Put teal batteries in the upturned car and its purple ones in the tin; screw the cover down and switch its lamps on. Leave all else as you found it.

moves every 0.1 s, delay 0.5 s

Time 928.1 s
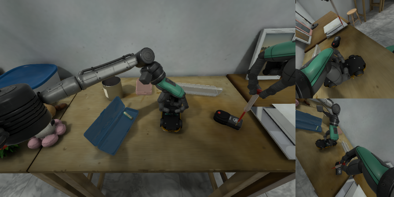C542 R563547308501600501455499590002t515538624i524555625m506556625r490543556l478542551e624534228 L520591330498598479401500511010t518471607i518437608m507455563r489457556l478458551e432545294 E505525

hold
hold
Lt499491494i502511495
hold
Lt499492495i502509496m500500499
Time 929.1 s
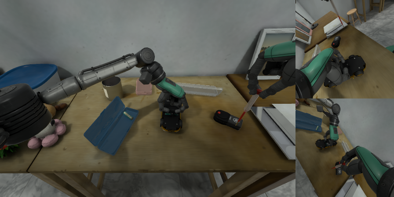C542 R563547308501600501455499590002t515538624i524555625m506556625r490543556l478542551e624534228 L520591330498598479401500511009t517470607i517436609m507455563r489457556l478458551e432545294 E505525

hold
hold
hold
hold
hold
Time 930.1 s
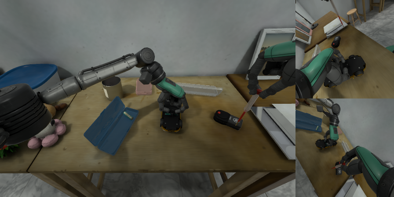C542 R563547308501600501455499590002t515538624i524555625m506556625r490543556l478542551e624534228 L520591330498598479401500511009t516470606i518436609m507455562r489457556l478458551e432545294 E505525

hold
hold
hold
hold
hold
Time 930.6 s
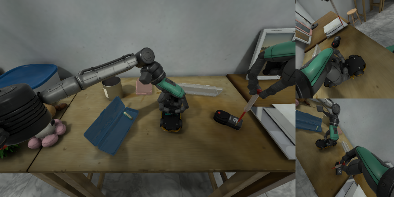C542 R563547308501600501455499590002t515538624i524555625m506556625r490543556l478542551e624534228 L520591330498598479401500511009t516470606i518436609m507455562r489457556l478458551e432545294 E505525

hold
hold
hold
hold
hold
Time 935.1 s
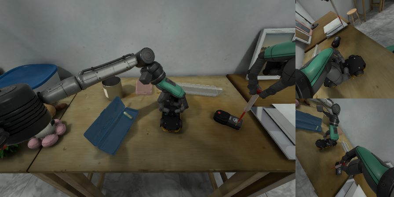C542 R563547308501600501455499590002t515538624i524555625m506556625r490543556l478542551e624534228 L520591330498598479401500511009t519471607i518437609m507455562r489457556l478458551e432545294 E505525

hold
hold
hold
hold
hold
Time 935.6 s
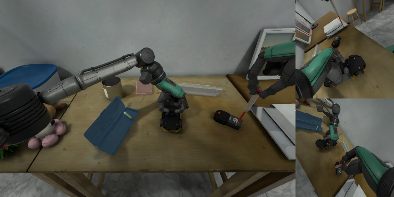C542 R563547308501600501455499590002t515538624i524555625m506556625r490543556l478542551e624534228 L520591330498598479401500511009t519471607i518437609m507455562r489457556l478458551e432545294 E505525

hold
hold
hold
hold
hold
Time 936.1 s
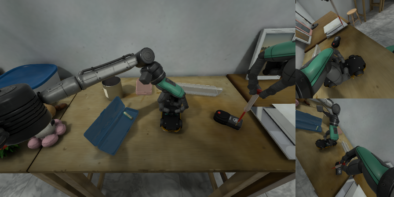C542 R563547308501600501455499590002t515538624i524555625m506556625r490543556l478542551e624534228 L520591330498598479401500511009t518471607i518437609m507455562r489457556l478458551e432545294 E505525

hold
hold
hold
hold
hold
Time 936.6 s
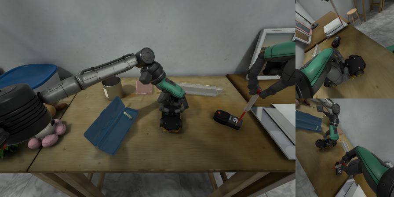C542 R563547308501600501455499590002t515538624i524555625m506556625r490543556l478542551e624534228 L520591330498598479401500511009t518471607i518437609m507455562r489457556l478458551e432545294 E505525

hold
hold
hold
hold
hold
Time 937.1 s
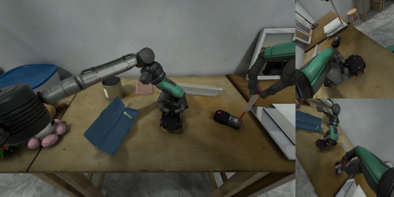C542 R563547308501600501455499590002t515538624i524555625m506556625r490543556l478542551e624534228 L520591330498598479401500511009t518471607i518437609m507455562r489457556l478458551e432545294 E505525

hold
hold
hold
hold
Lt498491495
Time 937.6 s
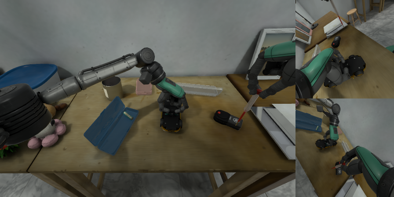C542 R563547308501600501455499590002t515538624i524555625m506556625r490543556l478542551e624534228 L520591330498598479401500511009t518471607i518437609m507455562r489457556l478458551e432545294 E505525

hold
hold
hold
hold
hold
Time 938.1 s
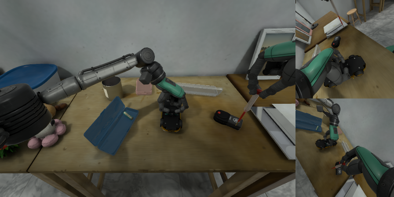C542 R563547308501600501455499590002t515538624i524555625m506556625r490543556l478542551e624534228 L520591330498598479401500511009t518471607i518437609m507455562r489457556l478458551e432545294 E505525

Lt501495497i502509496
Lt501497498i501506497
Li501507497m500500501
hold
Lr500500501
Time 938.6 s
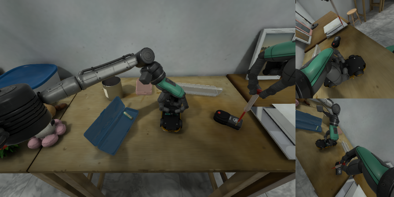C542 R563547308501600501455499590002t515538624i524555625m506556625r490543556l478542551e624534228 L520591330498598479401500511009t515471607i518437609m507455562r489457556l478458551e432545294 E505525

hold
hold
hold
hold
hold
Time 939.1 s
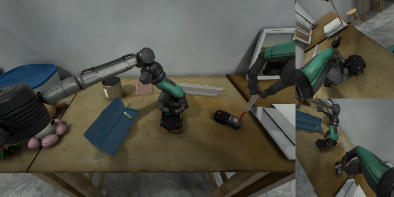C542 R563547308501600501455499590002t515538624i524555625m506556625r490543556l478542551e624534228 L520591330498598479401500511009t516471607i518437609m507455563r489457556l478458551e432545294 E505525

hold
hold
hold
hold
hold
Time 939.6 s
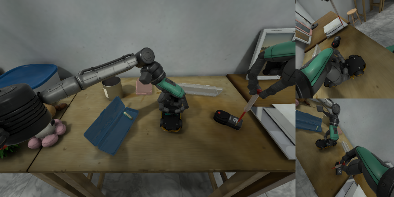C542 R563547308501600501455499590002t515538624i524555625m506556625r490543556l478542551e624534228 L520591330498598479401500511010t516471607i518437609m507455563r490457557l478458551e432545294 E505525

hold
hold
hold
L499503499
L498506499
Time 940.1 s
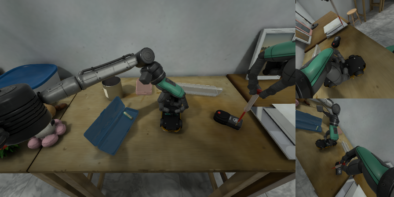C542 R563547308501600501455499590002t515538624i524555625m506556625r490543556l478542551e624534228 L520591330498598479401500511010t516471607i518437609m507455563r490457557l478458551e432545294 E505525

L499506500
L500504501501500500500
L500502502502500500500
L500501502503500500500
L500499502
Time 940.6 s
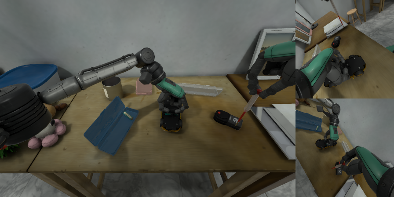C542 R563547308501600501455499590002t515538624i524555625m506556625r490543556l478542551e624534228 L520591330498598479401500511010t516471607i518437609m507455563r490457557l478458551e432545294 E505525

hold
hold
hold
hold
hold
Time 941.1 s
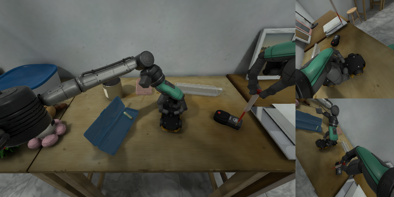C542 R563547308501600501455499590002t515538624i524555625m506556625r490543556l478542551e624534228 L520593330498598481401500511010t517471607i518437609m507455563r490457557l478458551e431546294 E505525

hold
hold
hold
hold
hold
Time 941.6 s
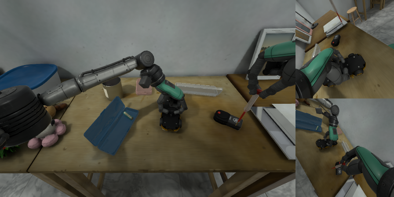C542 R563547308501600501455499590002t515538624i524555625m506556625r490543556l478542551e624534228 L520593331498598482401500511010t517471607i518437609m507455563r490457557l478458551e431546294 E505525

hold
hold
hold
hold
hold
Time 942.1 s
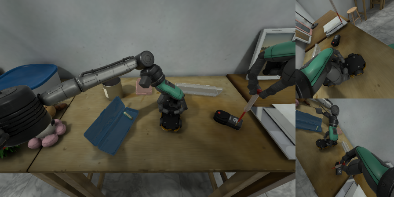C542 R563547308501600501455499590002t515538624i524555625m506556625r490543556l478542551e624534228 L520593331498598482401500511010t517471607i518437609m507455563r490457557l478458551e431546294 E505525

hold
hold
hold
hold
hold
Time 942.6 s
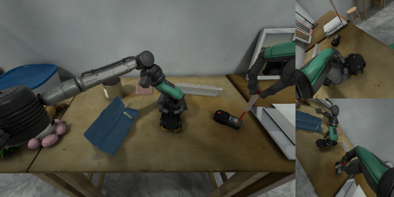C542 R563547308501600501455499590002t515538624i524555625m506556625r490543556l478542551e624534228 L520593331498598482401500511010t517471607i518437609m507455563r490457557l478458551e431546294 E505525

hold
hold
hold
hold
hold
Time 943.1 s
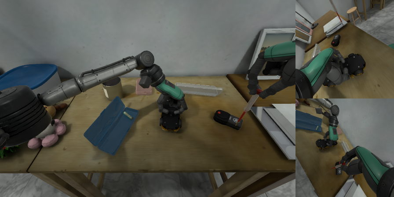C542 R563547308501600501455499590002t515538624i524555625m506556625r490543556l478542551e624534228 L520593331498598482401500511010t517471607i518437609m507455563r490457557l478458551e431546294 E505525

hold
Lt501496497i501506497
hold
hold
hold
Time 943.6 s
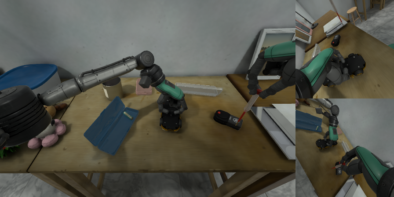C542 R563547308501600501455499590002t515538624i524555625m506556625r490543556l478542551e624534228 L520593331498598482401500511010t517471607i518437609m507455563r490457557l478458551e431546294 E505525

hold
hold
hold
hold
hold
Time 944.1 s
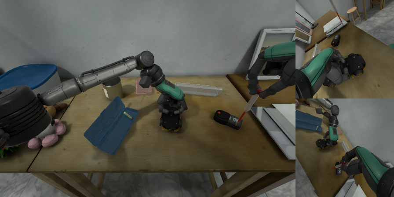C542 R563547308501600501455499590002t515538624i524555625m506556625r490543556l478542551e624534228 L520593331498598482401500511010t517471607i518437609m507455563r490457557l478458551e431546294 E505525

hold
hold
hold
hold
hold
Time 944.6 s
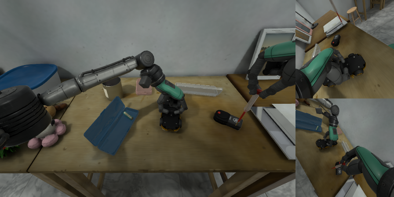C542 R563547308501600501455499590002t515538624i524555625m506556625r490543556l478542551e624534228 L520593331498598482401500511010t518471607i518437609m507455563r490457557l478458551e431546294 E505525

hold
hold
hold
hold
hold
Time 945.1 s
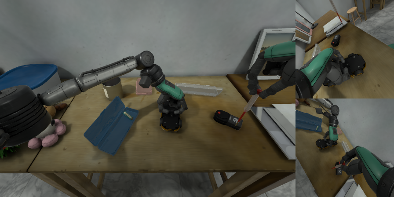C542 R563547308501600501455499590002t515538624i524555625m506556625r490543556l478542551e624534228 L520593331498598482401500511010t518471607i518437609m507455563r490457557l478458551e431546294 E505525

hold
hold
hold
hold
hold
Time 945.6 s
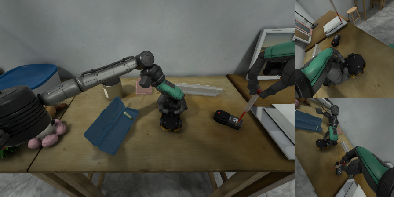C542 R563547308501600501455499590002t515538624i524555625m506556625r490543556l478542551e624534228 L520593331498598482401500511010t518471607i518437609m507455563r490457557l478458551e431546294 E505525

hold
hold
hold
hold
hold
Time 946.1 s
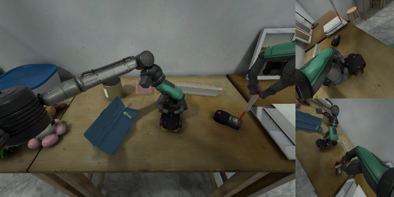C542 R563547308501600501455499590002t515538624i524555625m506556625r490543556l478542551e624534228 L520593331498598482401500511010t518471607i518437609m507455563r490457557l478458551e431546294 E505525

hold
hold
hold
hold
hold
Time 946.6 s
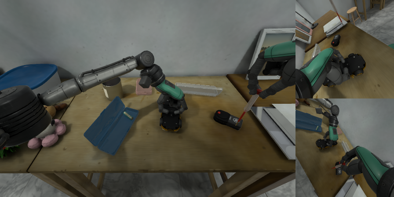C542 R563547308501600501455499590002t515538624i524555625m506556625r490543556l478542551e624534228 L520593331498598482401500511010t518471607i518437609m507455563r490457557l478458551e431546294 E505525

hold
hold
hold
hold
Lt499497498
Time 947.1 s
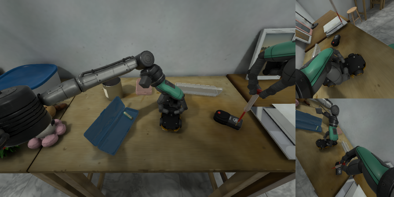C542 R563547308501600501455499590002t515538624i524555625m506556625r490543556l478542551e624534228 L520593331498598482401500511010t518471607i518437609m507455563r490457557l478458551e431546294 E505525

hold
hold
hold
hold
hold
